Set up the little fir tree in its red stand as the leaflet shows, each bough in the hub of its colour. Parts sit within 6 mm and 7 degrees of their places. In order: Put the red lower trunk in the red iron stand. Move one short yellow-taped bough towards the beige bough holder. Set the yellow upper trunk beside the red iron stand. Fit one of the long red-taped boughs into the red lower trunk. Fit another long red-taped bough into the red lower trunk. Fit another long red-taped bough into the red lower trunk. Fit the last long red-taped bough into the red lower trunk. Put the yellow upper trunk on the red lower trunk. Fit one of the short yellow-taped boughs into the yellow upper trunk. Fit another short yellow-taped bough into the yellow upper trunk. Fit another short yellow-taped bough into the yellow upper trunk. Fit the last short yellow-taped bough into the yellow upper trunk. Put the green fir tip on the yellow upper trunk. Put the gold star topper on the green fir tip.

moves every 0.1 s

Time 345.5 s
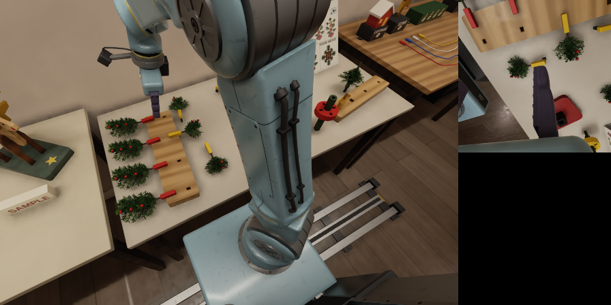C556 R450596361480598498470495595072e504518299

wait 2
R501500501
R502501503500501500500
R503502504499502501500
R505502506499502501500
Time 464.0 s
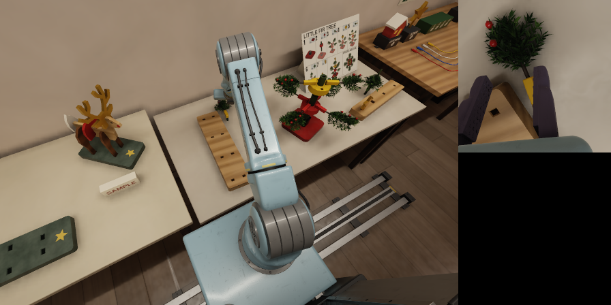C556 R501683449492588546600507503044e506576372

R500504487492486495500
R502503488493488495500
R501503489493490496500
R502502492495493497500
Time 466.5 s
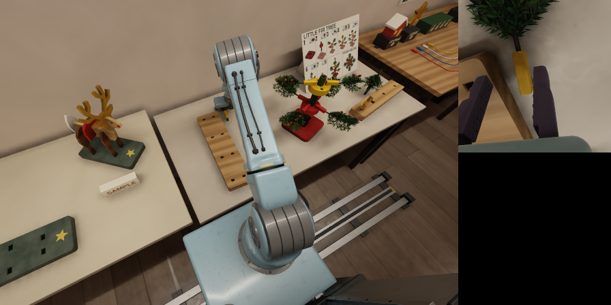C556 R502687442491595530597501526044e504577373

R503490499
hold
hold
hold
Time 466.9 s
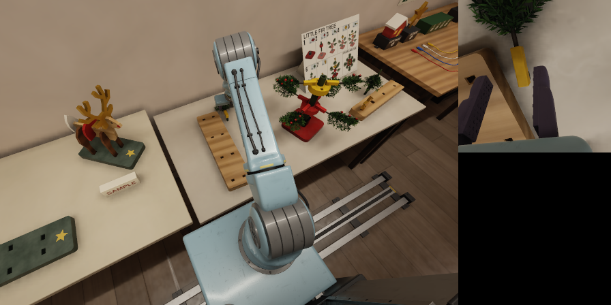C556 R502684441492595530597500526044e504575372

R497509501
R495518502
R493524503499500501500
R493523504
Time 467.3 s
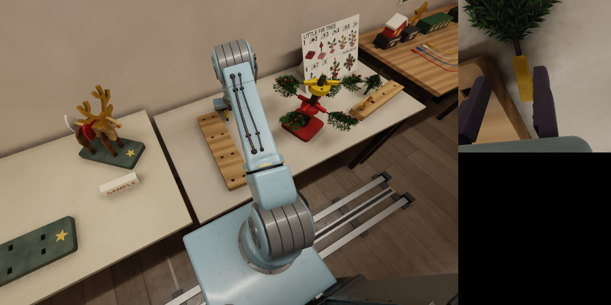C556 R500692442491595530597501526044e503581374

R494519502500500500500
R495512501
R497513501
hold
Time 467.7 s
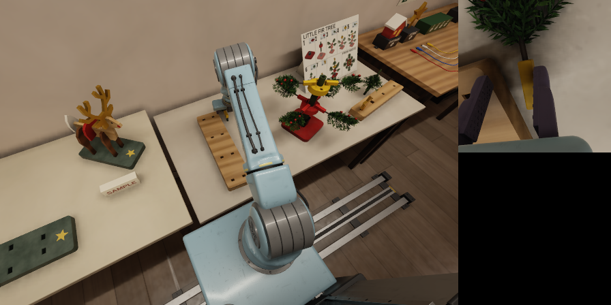C556 R498693443489595529596503527043e504584375

R500502502500500499500
hold
R500501501
hold
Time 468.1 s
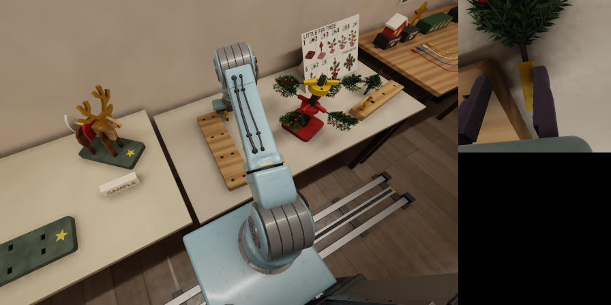C556 R499693443489595529596503527043e504583375

hold
R501502500
R502503500501501499500
R504500500501501498500
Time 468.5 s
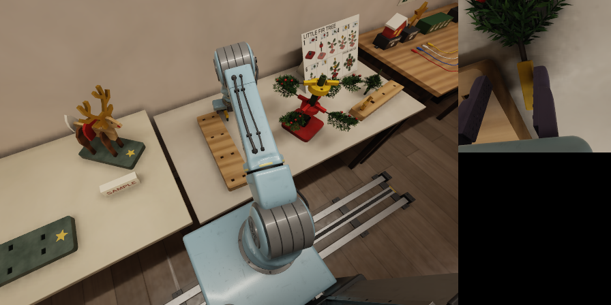C556 R499693443489595530596503526044e504583375

R506495499500501497500
R506486498500501498500
R506479497
R505482498
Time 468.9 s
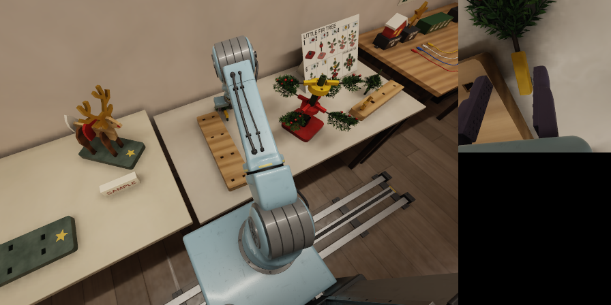C556 R502687442491595530597501525044e503579373

R503489499
R501494500
hold
hold
R501501500
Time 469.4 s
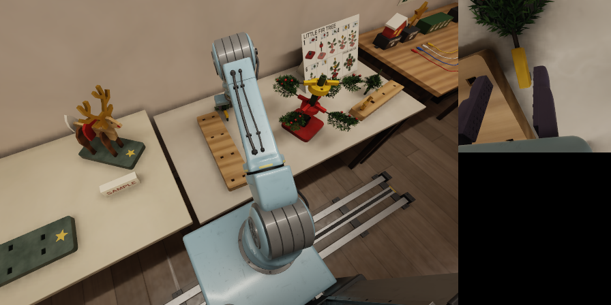C556 R502685442492595530597501525044e503576372

R500502500
R498508501
R495516502
R494522502
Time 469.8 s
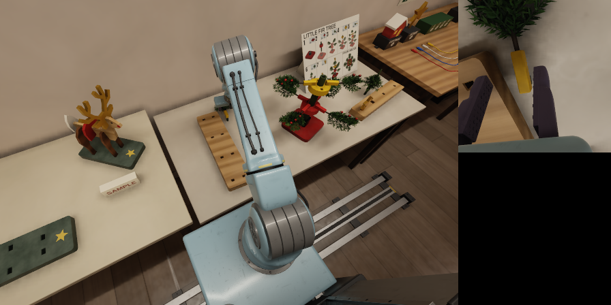C556 R502687442492595530597501525044e503579373

R493524502
R494519502
R495513501500500499500
R497513501500500498500
